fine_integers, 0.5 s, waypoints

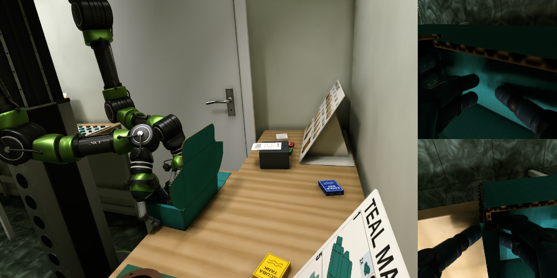R 468 -107 824, 20 5 -98, 6 100 7, 13, tips 0 -15 143, 12 16 146, -12 16 146. L 492 2 827, 21 -56 -80, 23 82 -52, 18, tips 0 17 145, 12 -18 147, -12 -18 147. Base. Camera 894 -593 1247, -41 86 -31, 91 39 -13
46849,-10662,82388,947,29400,886,1339,0,-1460,14340,1151,1579,14578,-1151,1599,14576,49162,204,82696,2379,27404,-8313,1831,0,1747,14472,1152,-1788,14677,-1152,-1802,14660,0,0,0

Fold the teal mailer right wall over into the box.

46899,-10658,82278,937,29135,1004,1548,0,-1644,14405,1152,1553,14598,-1151,1624,14596,48900,288,81415,2324,27531,-8346,4956,0,4952,14866,1152,-1776,14682,-1152,-1770,14685,-2,-10,-6
